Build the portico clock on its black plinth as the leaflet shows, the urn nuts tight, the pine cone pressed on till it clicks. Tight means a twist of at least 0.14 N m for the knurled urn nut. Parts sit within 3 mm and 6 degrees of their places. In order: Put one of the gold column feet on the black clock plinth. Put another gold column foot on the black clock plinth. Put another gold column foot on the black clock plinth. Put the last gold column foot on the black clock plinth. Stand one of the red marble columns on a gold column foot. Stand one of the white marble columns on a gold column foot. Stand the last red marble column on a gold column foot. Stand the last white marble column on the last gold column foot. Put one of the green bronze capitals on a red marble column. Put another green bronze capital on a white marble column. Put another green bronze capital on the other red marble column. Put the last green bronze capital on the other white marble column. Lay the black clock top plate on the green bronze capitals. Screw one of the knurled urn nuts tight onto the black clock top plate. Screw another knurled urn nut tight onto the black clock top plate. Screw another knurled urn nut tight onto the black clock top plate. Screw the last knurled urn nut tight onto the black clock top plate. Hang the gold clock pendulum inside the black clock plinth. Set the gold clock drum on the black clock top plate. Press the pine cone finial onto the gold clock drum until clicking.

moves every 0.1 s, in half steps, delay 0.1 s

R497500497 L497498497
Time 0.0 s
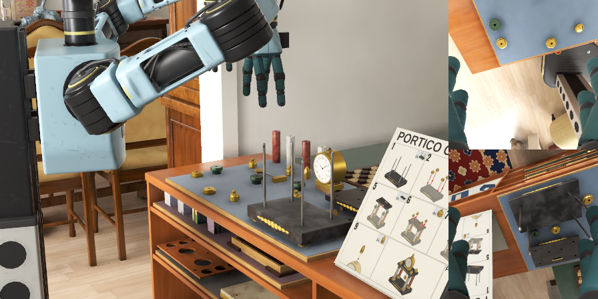C515 R517569618500600500480500598112t519434631i519566631m481566631r481434631e502528544 L494569734500600500520500402112t519566631i519434631m481434631r481566631e423539742

R497494497 L498494496
R497482497e502484501 L498480496e503480500
R500464497e502464501 L500464497e503462500
R500448497e502450501 L497446497e503446500
R498436496e499444502 L497436497e504440498
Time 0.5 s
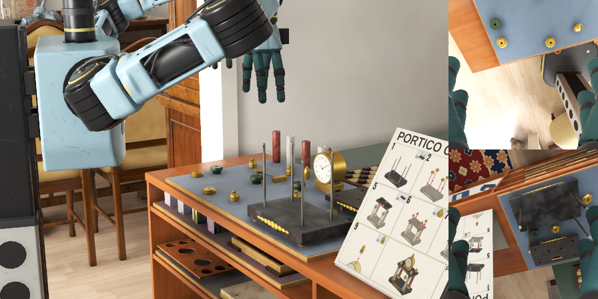C515 R517565618500600500480500598112t519434631i519566631m481566631r481434631e502523544 L495565734500600500520500402112t519566631i519434631m481434631r481566631e423533742

R497438497e499446502 L497436497e504442498
R497442497e500448503 L498442499e504446498
R498448499e502450501 L498446499e503448500
R498448499e502448501 L500448497e501446498
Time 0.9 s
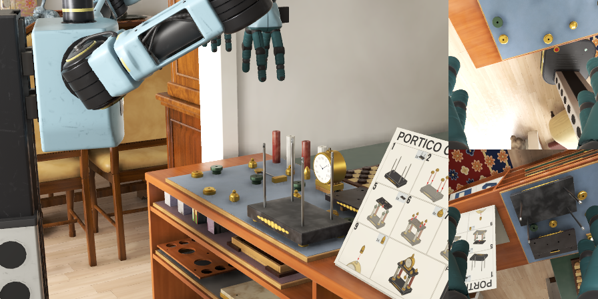C515 R517554618500600500480500598112t519434631i519566631m481566631r481434631e502513544 L494554734500600500520500402112t519566631i519434631m481434631r481566631e423524742

R500454497e501450498 L498454496e500448500
R498468496e501460498 L498466496e499458502
hold
hold
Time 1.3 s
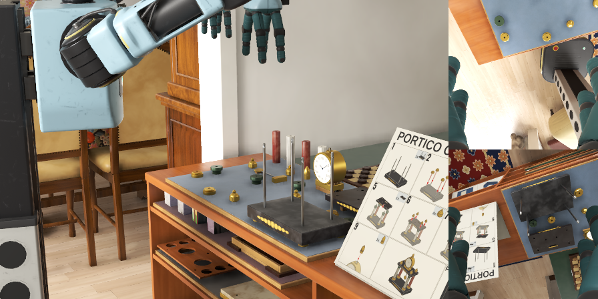C515 R517547618500600500480500598112t519434631i519566631m481566631r481434631e502506544 L494547734500600500520500402112t519566631i519434631m481434631r481566631e423516742

hold
hold
hold
hold
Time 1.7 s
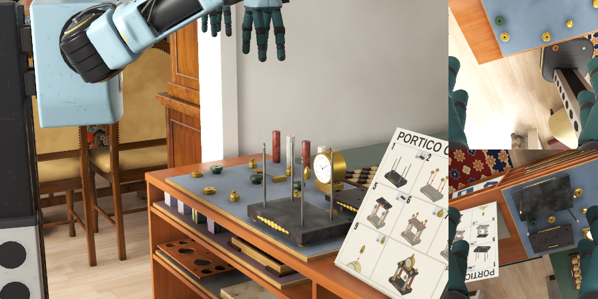C515 R517547618500600500480500598112t519434631i519566631m481566631r481434631e502506544 L495546734500600500520500402112t519566631i519434631m481434631r481566631e423516742

R497498497 B502500496
L497498497 B511498483
B522496465
B531494451
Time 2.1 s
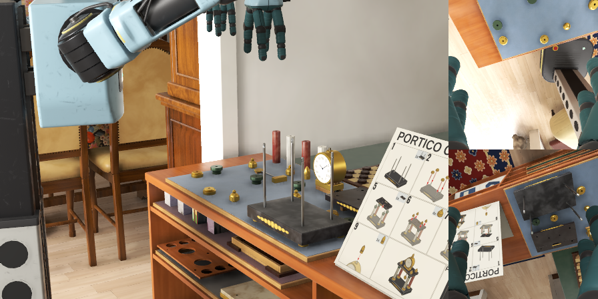C515 R520546613501600499485501599112t519434631i519566631m481566631r481434631e503506540 L504546730501600499515499401112t519566631i519434631m481434631r481566631e434516742

B535493444
B534493446
B527495456
B516497473
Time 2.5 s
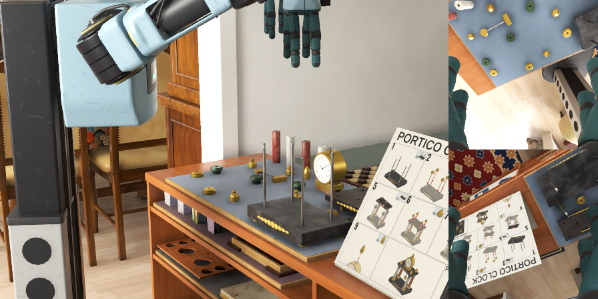C515 R537547595499600500501500600112t519434631i519566631m481566631r481434631e504506526 L539547713499600500499500400112t519566631i519434631m481434631r481566631e468516737

hold
hold
hold
hold
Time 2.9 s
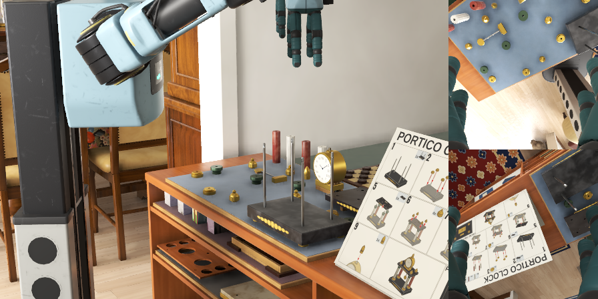C515 R534546594500600500502500600112t519434631i519566631m481566631r481434631e504505525 L538546712500600500497500400112t519566631i519434631m481434631r481566631e471517736

hold
hold
hold
hold
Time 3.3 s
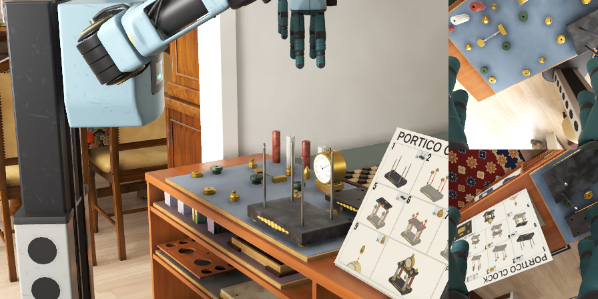C515 R536547593500600500502500600112t519434631i519566631m481566631r481434631e504506525 L540546712499600500497500400112t519566631i519434631m481434631r481566631e471516736

hold
hold
hold
hold
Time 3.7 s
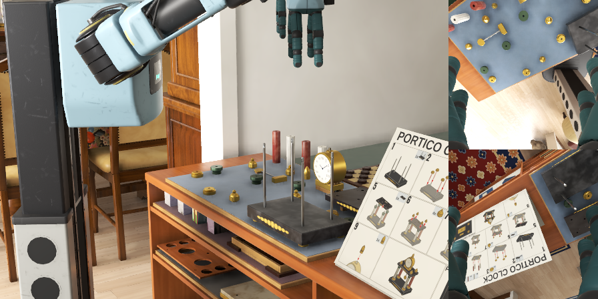C515 R536547594500600500502500600112t519434631i519566631m481566631r481434631e504506525 L540546712500600500497500400112t519566631i519434631m481434631r481566631e471516736

hold
E502508
E506520
E508527
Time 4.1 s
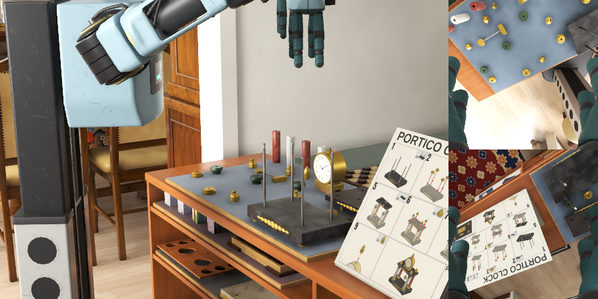C515 R536547594500600500502500600112t519434631i519566631m481566631r481434631e504506525 L539546712500600500497500400112t519566631i519434631m481434631r481566631e471516736

hold
hold
hold
hold
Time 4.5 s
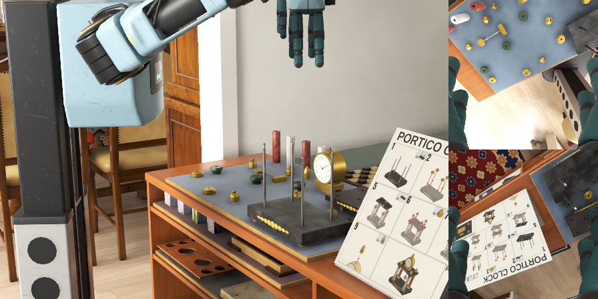C515 R536547594500600500502500600112t519434631i519566631m481566631r481434631e504506525 L540546712500600500497500400112t519566631i519434631m481434631r481566631e471516736

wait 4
L500502496499502497500
L508508493498506492500
L519516490496510486500
L531524485494516478500
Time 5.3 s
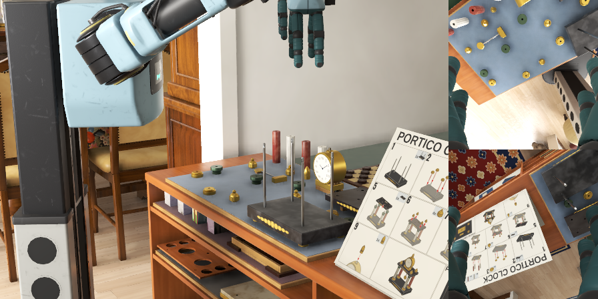C515 R536547594500600500502500600112t519434631i519566631m481566631r481434631e504506525 L541548711503600498494499400112t519566631i519434631m481434631r481566631e471518736

L544530478491522470500
L555534470490530460500
L562534465490534451500
L567528461491540441500
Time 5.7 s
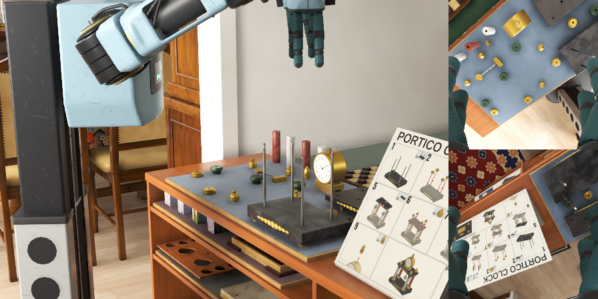C515 R536547594500600500502500600112t519434631i519566631m481566631r481434631e504506525 L551554707523597491477496403112t519566631i519434631m481434631r481566631e470523738

L569516456492544430500
L568502455495546420500
L561482454501548410500
L551462452508548402500
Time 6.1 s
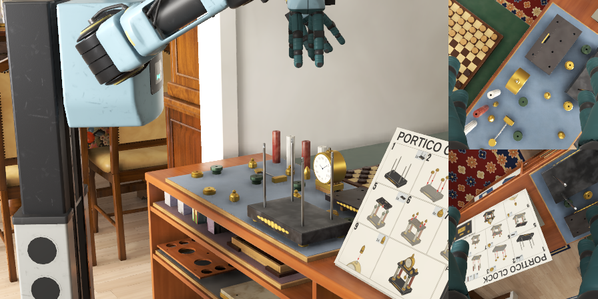C515 R536547594500600500502500600112t519434631i519566631m481566631r481434631e504506525 L565555699559578477453510412112t519566631i519434631m481434631r481566631e464533741

Re500500500 L537446452519548394500e444558506
L527442451537550388500e448542504
L519450444565556380500
L510450435600560370500
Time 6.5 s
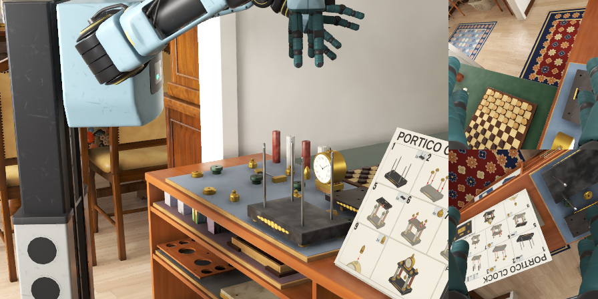C515 R535546594500600500502500600112t519434631i519566631m481566631r481434631e504505525 L572545690587534465451560437112t519566631i519434631m481434631r481566631e456541741

L496434436627554357500
L476408444646544347500
L450396450654534340500
L426408448658528338500
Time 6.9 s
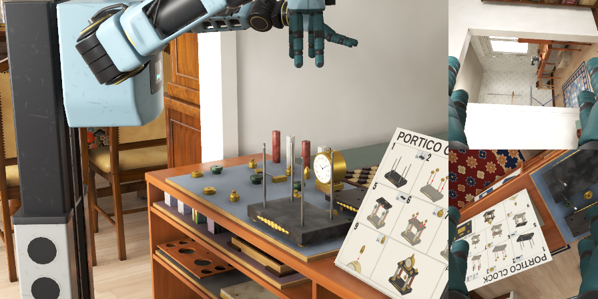C515 R536547594500600500502500600112t519434631i519566631m481566631r481434631e504505525 L570530680585490448522596519112t519566631i519434631m481434631r481566631e454542741

L406442442657526339500
L394490436652530348500e480514498
L381546438646540365500
L373596449640550387500
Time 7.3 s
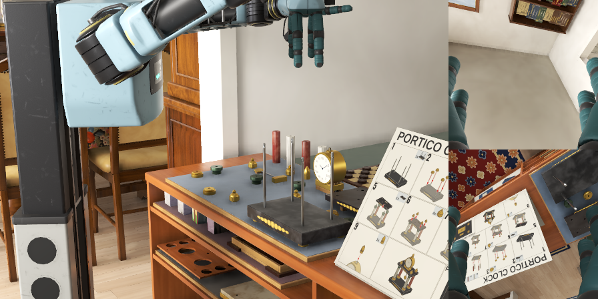C515 R536547594500600500502500600112t519434631i519566631m481566631r481434631e504506525 L552525669557485419581496558112t519566631i519434631m481434631r481566631e450544741

L373640475639558411500
L379666510638560434500e459484496
L389674549635560452500e462474495
L402666586630558470500e466470495
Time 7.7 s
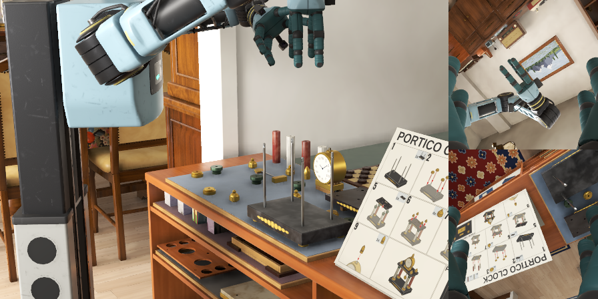C515 R536547594500600500502500600112t519434631i519566631m481566631r481434631e504506525 L530553669531538413573432497112t519566631i519434631m481434631r481566631e441543740

L411644614624552485500e466472495
L422616633616546495500e473470495
L429586639606540505500e479470498
L436558636595534510500e485474494
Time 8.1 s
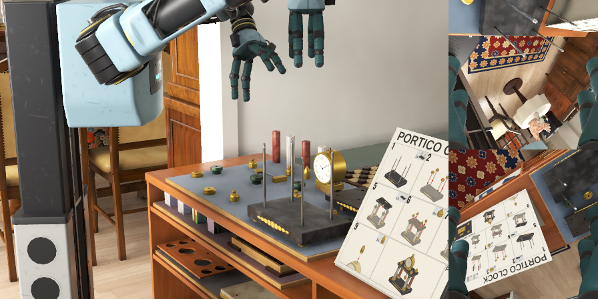C515 R536547594500600500502500600112t519434631i519566631m481566631r481434631e504505525 L515577691514586451558452434112t519566631i519434631m481434631r481566631e434539739

L443534622581526514500e488474496
L453516604568520514500
L462504584554514513500
L472498560540510510500
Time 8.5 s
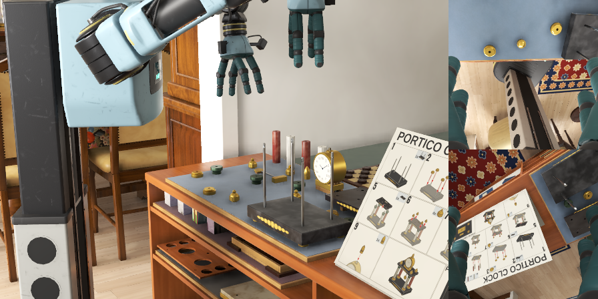C515 R536547594500600500502500600112t519434631i519566631m481566631r481434631e504505525 L506582712503599489550489414112t519566631i519434631m481434631r481566631e431535738

L483496536524506506500
hold
L495498504506500501500
hold
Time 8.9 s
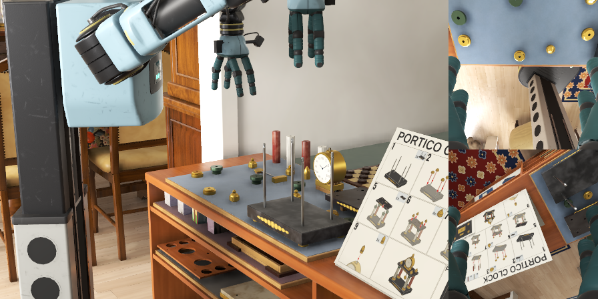C515 R536547594500600500502500600112t519434631i519566631m481566631r481434631e504505525 L504582717500600499548499412112t519566631i519434631m481434631r481566631e431534737

hold
hold
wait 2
L496498495
hold
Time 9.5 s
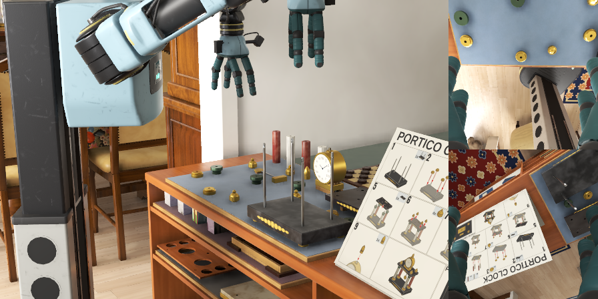C515 R536547594500600500502500600112t519434631i519566631m481566631r481434631e504505525 L504582717500600500548500412112t519566631i519434631m481434631r481566631e431534738

hold
hold
Lt500499500i500501500m500501500r500499500
R491500491 L494506503499500502500t500488500i500512500m500512500r500488500
R484500483 L488518509
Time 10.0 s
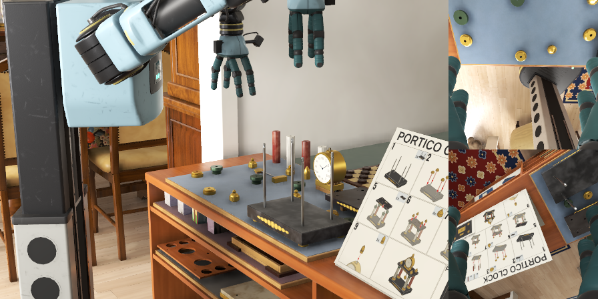C515 R535547593500600500502500600112t519434631i519566631m481566631r481434631e504505525 L504582717500600500548500412111t519563631i519436631m481436631r481564631e431534737

R471498470 L480540521497498505500t500489500i500511500m500511500r500489500
R461498459 L471562532495496509500t500489499i500510499m500510499r500489499
R448498445 L463582544493494512500t500489500i500511500m500511500r500489500
R441498436 L457592550492494514500t500489500i500511500m500511500r500489500
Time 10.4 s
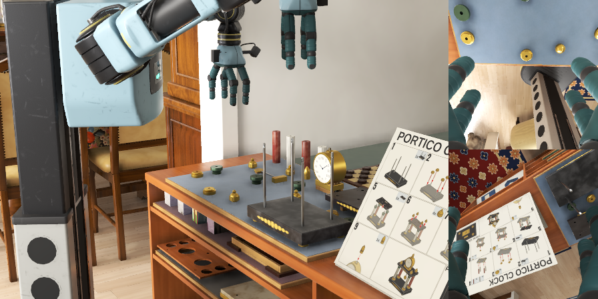C515 R529547587500600500502500600112t519434631i519566631m481566631r481434631e500507518 L500592722495600497550500413081t519547631i519451631m481451631r481549631e427532736

R434498428 L454596555491492516500t500488500i500512500m500512500r500488500e490496497
R430500424 L451596558491492518500t500488500i500511500m500511500r500488500e502502501
R427500420 L449594561491492518500t500489500i500511500m500511500r500488500
R426500419 L448590563491492518500t500495500i500505500m500505500r500495500
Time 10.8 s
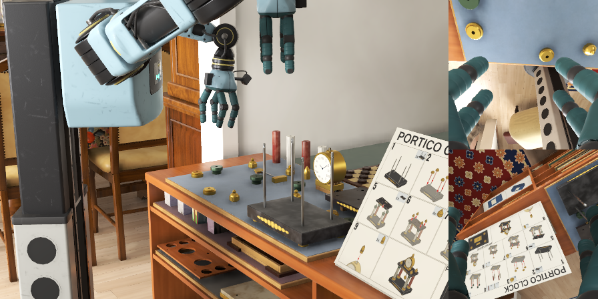C515 R518547574501600500502500600112t519434631i519566631m481566631r481434631e490511505 L491610732484598489554499416054t519534631i519463631m481463631r481536631e427532736

R428498423e426526440 L445586564491492518500t500497500i500505500m500505500r500495500
R432498427 L446582562491494516500t500497499i500504499m500504499r500496499
R439500435 L450574555493496512500t500491499i500512498m500512498r500487498
R448500445 L455566546495496509500t500497499i500505499m500505499r500495499e519514508
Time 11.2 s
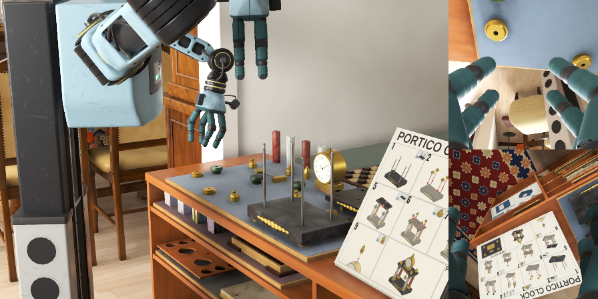C515 R506546561501600500502500600112t519434631i519566631m481566631r481434631e477516495 L482625743475595482557499418043t519528631i519469631m481469631r481530631e432533738

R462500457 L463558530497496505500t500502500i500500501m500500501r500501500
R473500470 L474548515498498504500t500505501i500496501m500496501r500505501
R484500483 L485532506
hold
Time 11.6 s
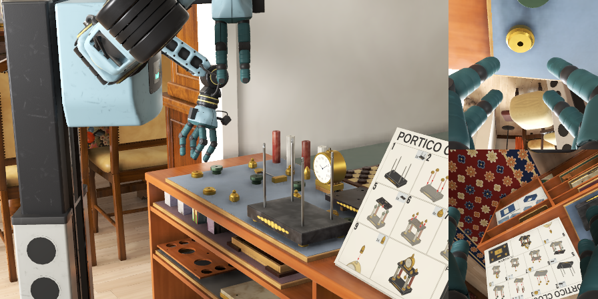C515 R501547555501600500502500600112t519434631i519566631m481566631r481434631e470520491 L477634747472594479559499419044t519530631i519470631m481470631r481530631e435535739

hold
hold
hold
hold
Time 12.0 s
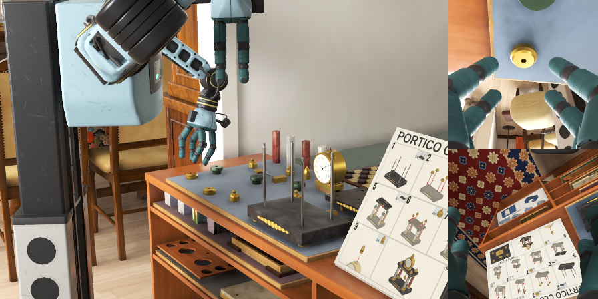C515 R501547555500600500502500600112t519434631i519566631m481566631r481434631e470520491 L477635747472594480559500419045t519531631i519469631m481469631r481530631e436535739

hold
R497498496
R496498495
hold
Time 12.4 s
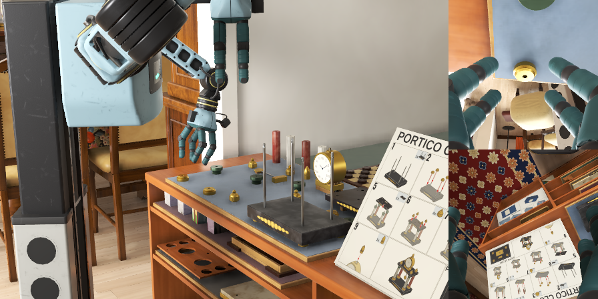C515 R501546555500600500502500600112t519434631i519566631m481566631r481434631e470520491 L477635747472594480559500419045t519531631i519469631m481469631r481530631e436535739

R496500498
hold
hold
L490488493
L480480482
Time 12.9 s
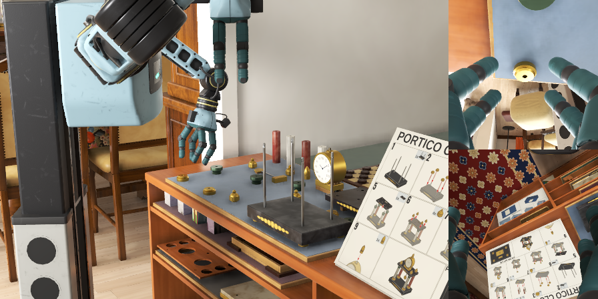C515 R501546555500600500502500600112t519434631i519566631m481566631r481434631e470520491 L476634747472594480559500419045t519531631i519469631m481469631r481530631e435535739

L464480469
L453490461
L454506464
L465518472
